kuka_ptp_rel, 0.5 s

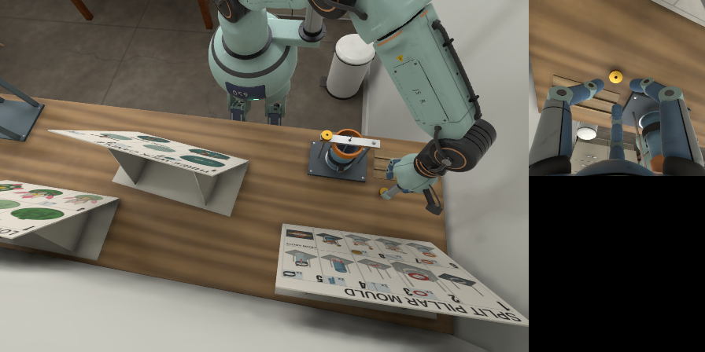R joints -51 50 68 -7 58 155, 384 490 82, 0 -1 -100, -18 -98 1, 43, tips 0 -30 147, 26 15 147, -26 15 146. Torso joints 281. Base. Camera 628 203 731, -32 -11 -94, -16 99 -6

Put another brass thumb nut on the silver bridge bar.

PTP_REL {A1 -0.11, A2 0.69, A3 -0.05, A4 -0.09, A5 -0.60, A6 0.22}
GRIP(43.0)
